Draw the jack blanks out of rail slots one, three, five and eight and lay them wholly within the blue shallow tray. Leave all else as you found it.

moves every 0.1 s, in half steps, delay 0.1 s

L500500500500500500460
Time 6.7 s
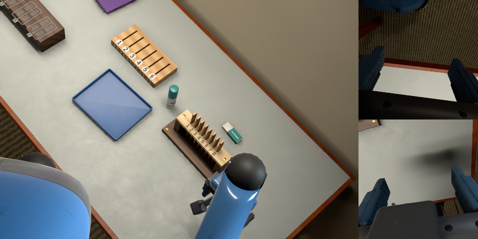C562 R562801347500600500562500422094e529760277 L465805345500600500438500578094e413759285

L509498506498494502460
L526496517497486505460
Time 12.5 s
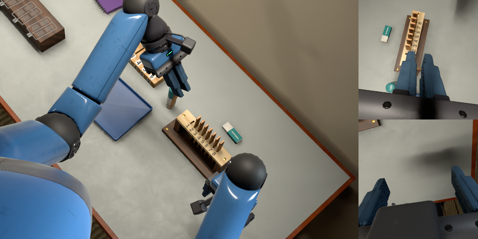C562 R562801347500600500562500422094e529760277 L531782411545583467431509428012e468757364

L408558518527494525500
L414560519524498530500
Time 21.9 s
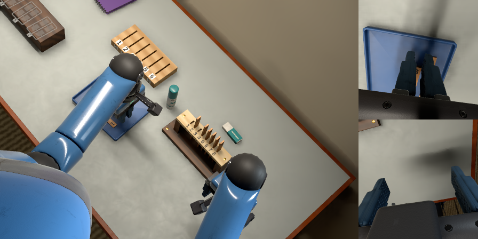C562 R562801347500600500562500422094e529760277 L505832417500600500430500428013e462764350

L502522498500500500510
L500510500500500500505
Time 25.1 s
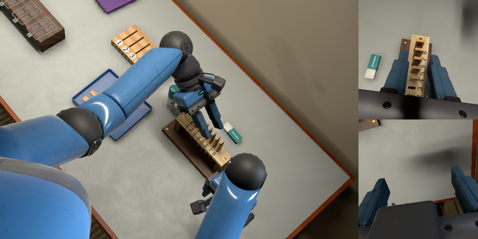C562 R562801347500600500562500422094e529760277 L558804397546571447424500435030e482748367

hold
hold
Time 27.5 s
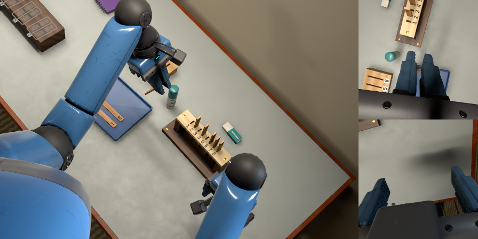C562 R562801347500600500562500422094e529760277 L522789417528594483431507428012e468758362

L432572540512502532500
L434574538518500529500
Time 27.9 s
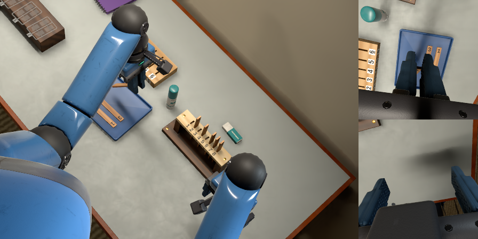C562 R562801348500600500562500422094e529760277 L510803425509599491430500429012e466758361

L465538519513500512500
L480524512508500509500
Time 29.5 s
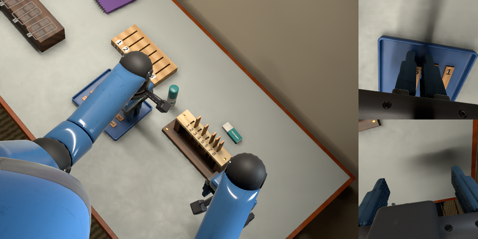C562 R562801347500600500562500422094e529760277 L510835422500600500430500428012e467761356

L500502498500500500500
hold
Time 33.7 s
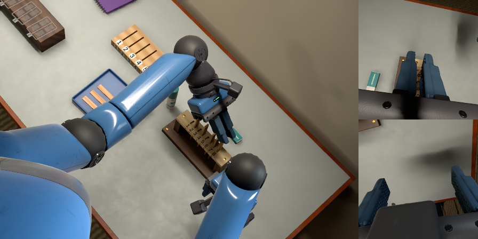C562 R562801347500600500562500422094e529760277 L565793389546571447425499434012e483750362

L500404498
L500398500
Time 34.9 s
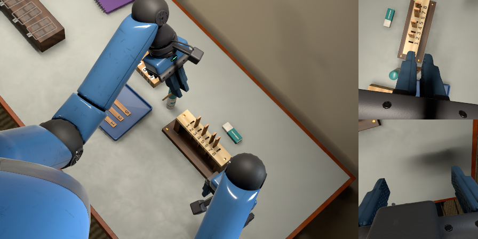C562 R562801347500600500562500422094e529760277 L532785414531592477430506429012e472755364

L427572555514502532500
L429574555518500529500
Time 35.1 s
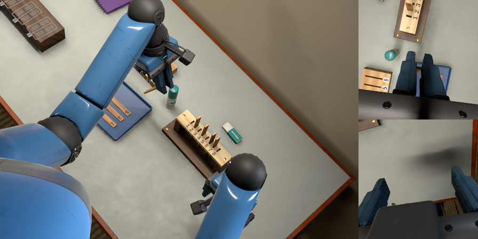C562 R562801347500600500562500422094e529760277 L526791419523595480429502430012e471755365

L431574552523498526500
L438566547523498522500
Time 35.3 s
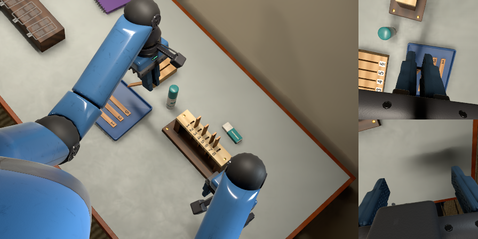C562 R562801348500600500562500422094e529760277 L516801427511599489429500429012e470755365

L449556539518498519500
L465540527513498514500
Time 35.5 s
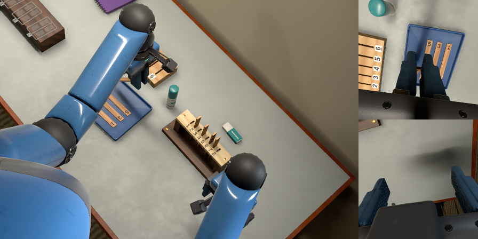C562 R562801347500600500562500422094e529760277 L510807431504600496430500429012e469756364

L479524516510500508500
L489510508
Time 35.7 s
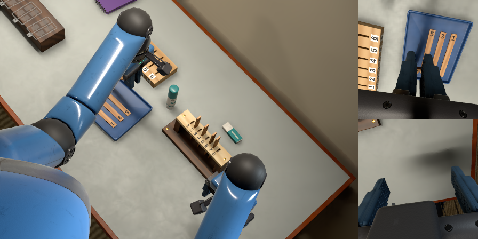C562 R562801347500600500562500422094e529760277 L508810433501600498430500428012e468756364

hold
hold
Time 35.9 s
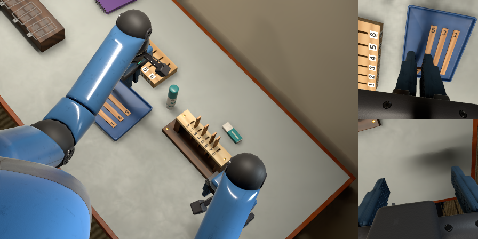C562 R562801347500600500562500422094e529760277 L507811433500600500430500429012e468756364

hold
hold
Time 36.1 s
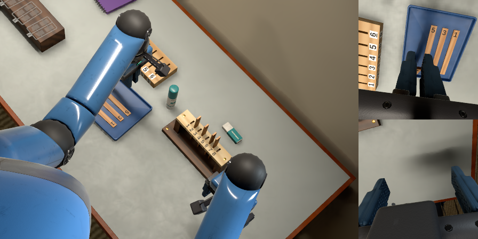C562 R562801347500600500562500422094e529760277 L507811433500600500430500429012e468756364

L502516500500498500508
L504532497
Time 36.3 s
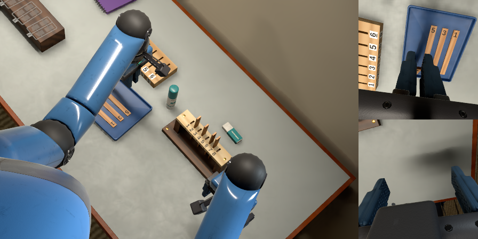C562 R562801347500600500562500422094e529760277 L507812433500600500430500428012e468756364

L514542487497500496500
L526550477495500493500
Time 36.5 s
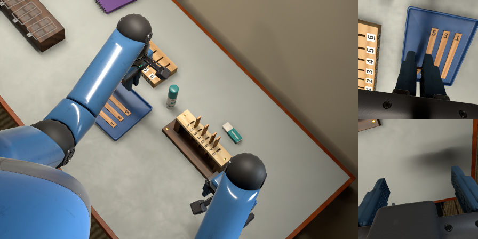C562 R562801347500600500562500422094e529760277 L508815433500600500431500428012e468756364

L526554475492500489500
L522556477489500488500
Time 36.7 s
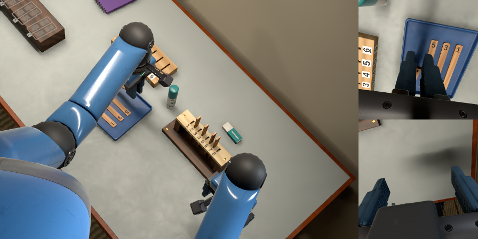C562 R562801347500600500562500422094e529760277 L512823429504600496430500428013e469756363

L513552485490500490500
L509546492492500491500
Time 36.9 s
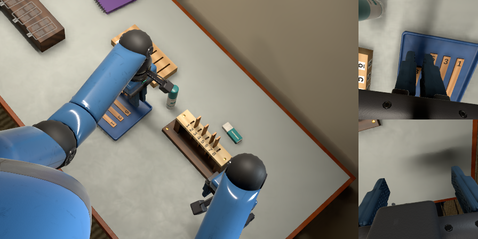C562 R562801347500600500562500422094e529760277 L514829427508599492430500428013e469756364

L503534495495498493500
L502522498497498495510
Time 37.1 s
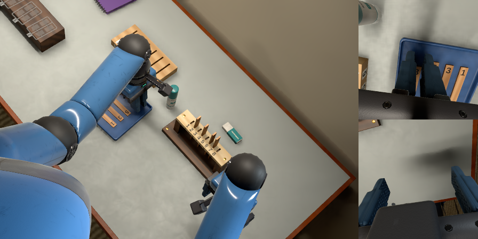C562 R562801347500600500562500422094e529760277 L514833427511599489431500428013e469755366

L500510500498500498505
hold
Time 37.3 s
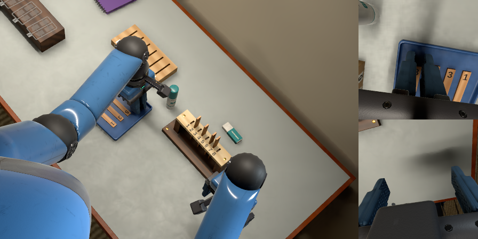C562 R562801347500600500562500422094e529760277 L514835427512599488431500428012e470754367

hold
hold
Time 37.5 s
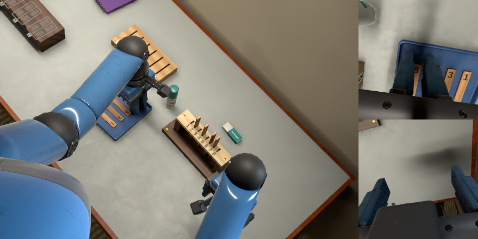C562 R562801347500600500562500422094e529760277 L514835427512599488431500428023e470754367

hold
hold
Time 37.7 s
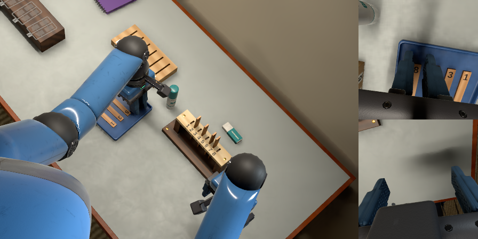C562 R562801347500600500562500422094e529760277 L514835427512599488431500428018e470754367

hold
L500482498
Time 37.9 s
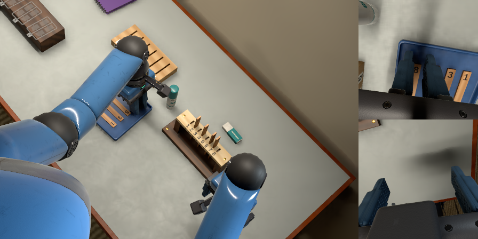C562 R562801347500600500562500422094e529760277 L514835427512599488431500428018e470754367

L499462496500500500532
L497440482
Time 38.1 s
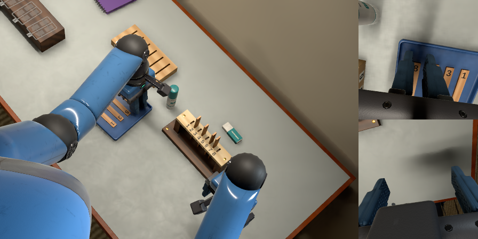C562 R562801347500600500562500422094e529760277 L514831427512599489431500428018e469755365

L491424465
L485426454
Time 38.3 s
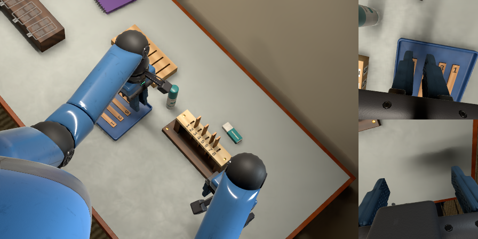C562 R562801348500600500562500422094e529760277 L513822423512599489431500428020e466759360

L484440452
L488460462
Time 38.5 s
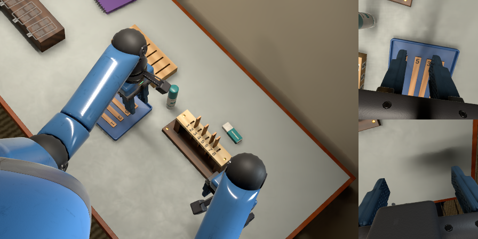C562 R562801347500600500562500422094e529760277 L512817419512599489431500428042e465760358

L493476477
L498490490
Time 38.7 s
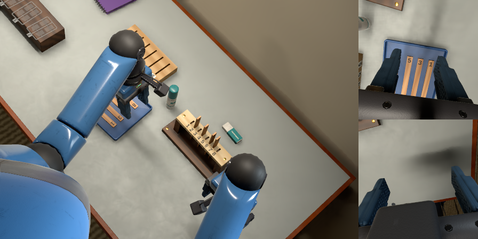C562 R562801347500600500562500422094e529760277 L511813415512599489431500428050e463762354

L500498498
hold
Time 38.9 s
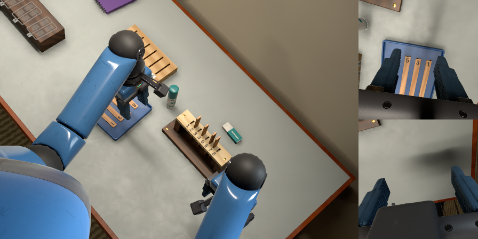C562 R562801347500600500562500422094e529760277 L511812415512599489431500428050e463763353

hold
hold
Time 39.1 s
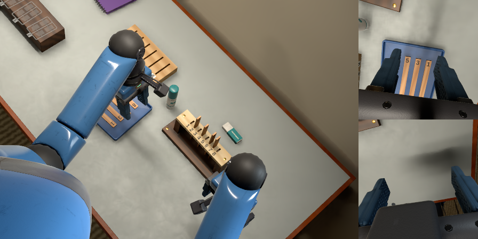C562 R562801347500600500562500422094e529760277 L511812415512599488431500428050e463763353

hold
hold
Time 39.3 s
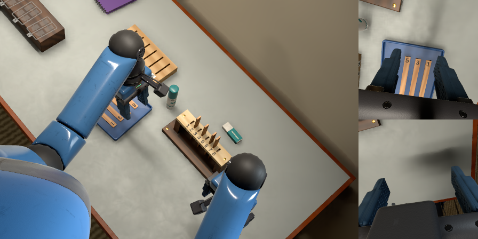C562 R562801347500600500562500422094e529760277 L511812415512599488431500428050e463763353

hold
hold
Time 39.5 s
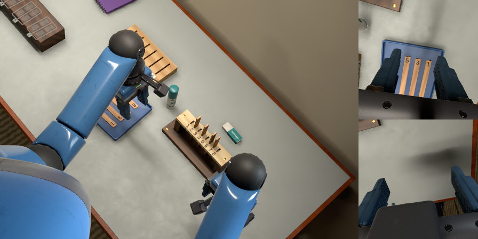C562 R562801347500600500562500422094e529760277 L511812415512599488431500428050e463763353

hold
hold
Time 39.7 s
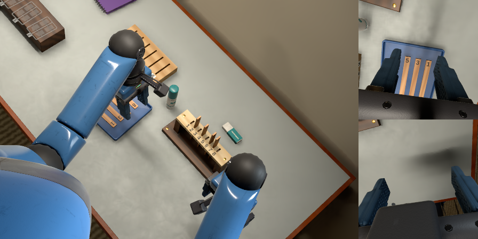C562 R562801347500600500562500422094e529760277 L511812415512599488431500428050e463763353

hold
hold
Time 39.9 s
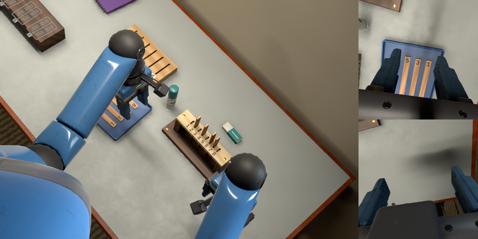C562 R562801347500600500562500422094e529760277 L511812415512599488431500428050e463763353

hold
hold
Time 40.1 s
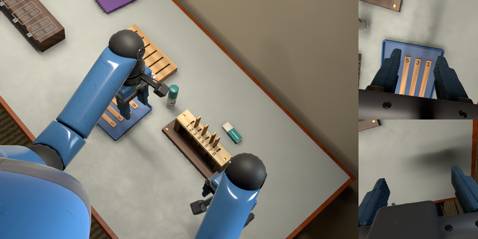C562 R562801347500600500562500422094e529760277 L511812415512599488431500428050e463763353

hold
hold
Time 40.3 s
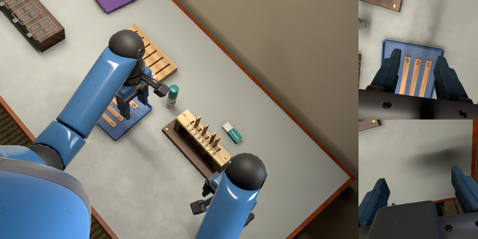C562 R562801347500600500562500422094e529760277 L511812415512599488431500428050e463763353

done
